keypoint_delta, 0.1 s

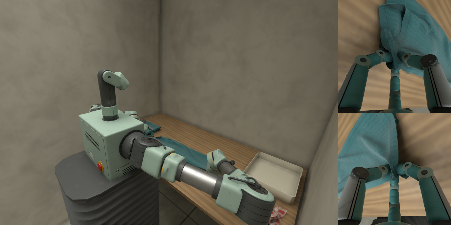R 269 642 716, 19 82 53, -27 57 -78, 3, tips 0 -12 144, 8 2 142, -8 4 143. L -137 650 1136, 53 82 20, 78 -57 27, 4, tips 0 12 144, 8 -5 142, -8 -4 143. Base. Camera 1531, 1 36 93, 100 -2 0

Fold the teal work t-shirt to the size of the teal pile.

R508465510503496506497509487t500519488i475487480m525487481 L508470506505497504489508499t500480487i476514481m525513480 B500500500
